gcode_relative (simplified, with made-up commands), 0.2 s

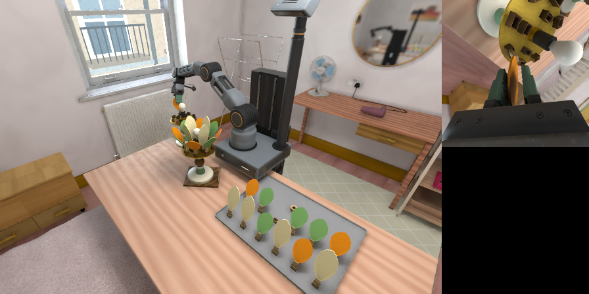R 118 -513 1057, 40 41 -82, 25 81 53, 22. Base. Camera 859 657 1573, -58 -61 -54, -72 70 -1

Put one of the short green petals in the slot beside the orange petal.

G91 G1 X-26.8 Y-1.1 Z14.9
